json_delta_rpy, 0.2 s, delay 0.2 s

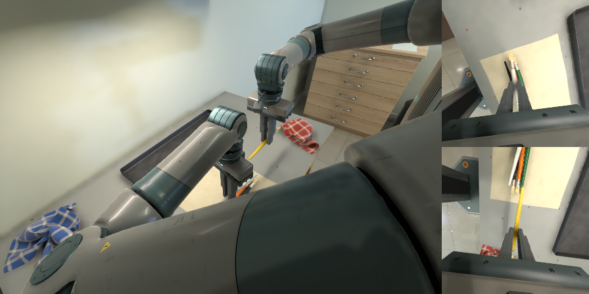R 432 -101 891, 0 -10 -99, 100 -2 0, 12. L 422 138 846, 0 0 -100, 98 -19 0, 11. Base. Camera 194 431 1378, 48 -56 -67, -79 -61 -5

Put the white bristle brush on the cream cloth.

{"right": {"grip": 0.06}, "left": {"position": {"x": -0.2, "y": -1.9, "z": -11.2}, "rotation": {"roll": 0.2, "pitch": 0.2, "yaw": 1.1}, "grip": 0.07}}
